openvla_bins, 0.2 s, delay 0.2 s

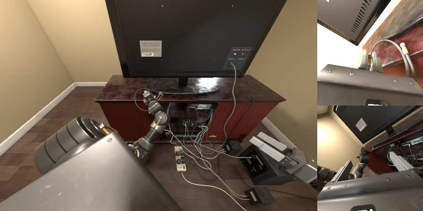R 345 113 362, -51 -51 69, 79 4 62, 110. L -92 -94 794, -36 -55 75, 39 64 66, 12. Head 45 41. Camera 1160, 0 -75 -66

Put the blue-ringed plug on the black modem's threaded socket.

128 128 128 128 128 128 255 142 135 126 127 109 150 1 128 128
